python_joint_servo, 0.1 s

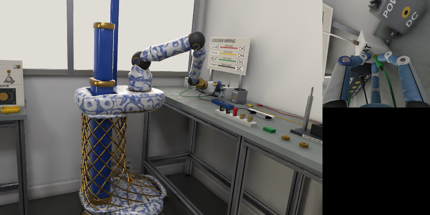R joints 54 63 50 128 -5 -56 134, 629 -44 896, 94 3 -35, -35 0 -94, 18, tips 0 -22 146, 14 5 142, -14 4 143. Torso joints 525. Base. Camera -533 -1438 1190, 45 86 -23, 89 -44 7
arm.servo_j([0.950, 1.099, 0.880, 2.240, -0.094, -0.982, 2.334])
arm.gripper.move(0.018)
arm.move_thumb(0.000, -0.022, 0.146)
arm.move_index(0.014, 0.005, 0.142)
arm.move_middle(-0.014, 0.004, 0.143)
torso.move(0.525)
base.move(0.000, 0.000, 0.000)

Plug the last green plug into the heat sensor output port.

arm.servo_j([0.947, 1.102, 0.880, 2.233, -0.096, -0.981, 2.334])
arm.gripper.move(0.035)
arm.move_thumb(0.000, -0.037, 0.147)
arm.move_index(0.021, 0.009, 0.141)
arm.move_middle(-0.021, 0.008, 0.142)
